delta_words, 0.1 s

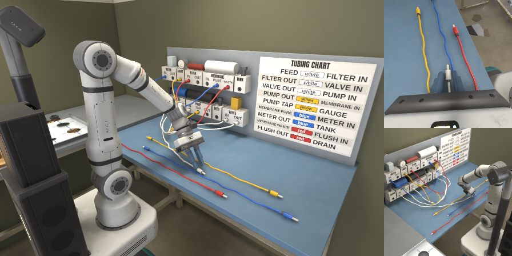R 14 498 780, 38 80 -46, -79 1 -62, 22. Camera 531, -1 40 92, 100 2 0

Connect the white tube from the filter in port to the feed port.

R right 6 down 9 away 2 tipaway 0
